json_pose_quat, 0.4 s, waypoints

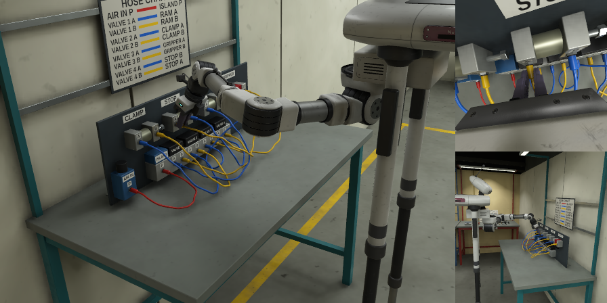R 813 148 203, 50 0 -86, -1 -100 0, 12. Base. Camera -191 1304 769, 53 -75 -41, -83 -56 -4
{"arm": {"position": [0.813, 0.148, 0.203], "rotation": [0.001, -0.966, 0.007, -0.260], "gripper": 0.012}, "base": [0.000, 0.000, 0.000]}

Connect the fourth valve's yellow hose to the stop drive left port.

{"arm": {"position": [0.811, 0.148, 0.204], "gripper": 0.026}}
